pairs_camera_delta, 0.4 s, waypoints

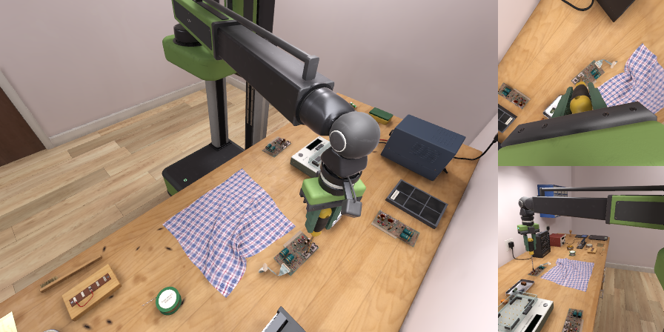R 161 135 557, -1 71 70, -98 14 -16, 33. Camera 646, 3 -71 -70

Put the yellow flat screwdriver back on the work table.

position x=+1 y=-10 z=-10 rotation rx=+0.4 ry=-0.4 rz=+0.4 grip=-10
